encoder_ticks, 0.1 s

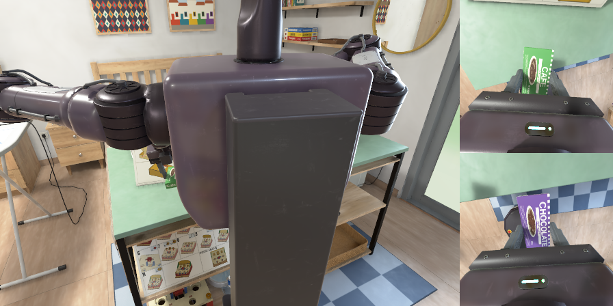R joints 101 29 -111 123 -71 -2 167, 337 -75 144, 5 2 -100, 26 -97 0, 55. L joints 96 68 -107 131 -68 -11 152, 367 208 150, 20 -14 -97, 1 -99 14, 55. Torso joints 759. Base. Camera -415 94 613, 89 -9 -45, -11 -99 -2
3203,2374,786,3445,1243,2030,3950,55,3136,2819,835,3535,1278,1920,3774,55,759,0,0,2048

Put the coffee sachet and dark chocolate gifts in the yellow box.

3203,2374,786,3443,1243,2031,3949,45,3136,2818,835,3534,1279,1921,3774,46,759,19,-62,2076
